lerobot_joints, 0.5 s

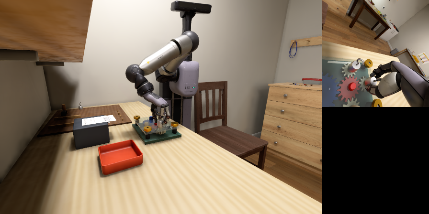R joints 123 -12 -60 109 -88 86 45, 435 -306 848, 0 0 -100, 71 71 0, 18, tips 13 24 104, 20 55 105, 5 56 105, -8 33 51. Torso joints 645. Base. Camera 945 -478 1043, -92 32 -25, 33 95 0
{"j1.pos": 122.8, "j2.pos": -11.5, "j3.pos": -59.6, "j4.pos": 109.0, "j5.pos": -88.0, "j6.pos": 85.6, "j7.pos": 44.7, "grip.pos": 23, "thumb_x.pos": 12.9, "thumb_y.pos": 24.3, "thumb_z.pos": 103.9, "index_x.pos": 19.8, "index_y.pos": 54.6, "index_z.pos": 104.9, "middle_x.pos": 5.5, "middle_y.pos": 55.9, "middle_z.pos": 105.2, "ring_x.pos": -8.5, "ring_y.pos": 33.3, "ring_z.pos": 51.0, "t1.pos": 645.0, "forward.pos": 0.0, "left.pos": 0.0, "turn_left.pos": 0.0}

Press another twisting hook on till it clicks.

{"j1.pos": 123.4, "j2.pos": -11.8, "j3.pos": -60.1, "j4.pos": 109.1, "j5.pos": -88.5, "j6.pos": 85.9, "j7.pos": 45.2, "grip.pos": 4, "thumb_x.pos": 12.9, "thumb_y.pos": 33.5, "thumb_z.pos": 101.9, "index_x.pos": 18.8, "index_y.pos": 50.6, "index_z.pos": 103.9, "middle_x.pos": 4.6, "middle_y.pos": 50.2, "middle_z.pos": 103.6, "ring_x.pos": -8.5, "ring_y.pos": 35.4, "ring_z.pos": 47.4, "t1.pos": 645.1, "forward.pos": 0.1, "left.pos": 0.0, "turn_left.pos": 0.0}
